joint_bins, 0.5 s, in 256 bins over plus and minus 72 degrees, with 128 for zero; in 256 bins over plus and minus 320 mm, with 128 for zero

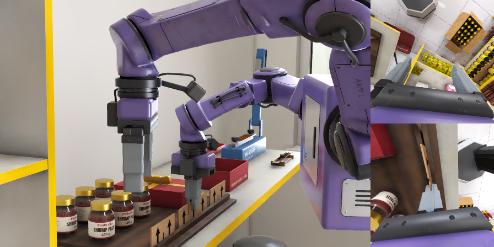R joints 112 74 61 134 -62 -97 17, 367 -251 895, -1 0 -100, -95 32 1, 2. L joints 164 46 29 115 -21 -94 67, 426 252 1076, 0 0 -100, 0 100 0, 94. Torso joints 720. Base. Camera 294 1179 1290, 6 -99 -14, -100 -7 1

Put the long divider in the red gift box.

148 133 133 128 157 106 135 0 128 128 128 128 128 128 128 255 128 128 128 128
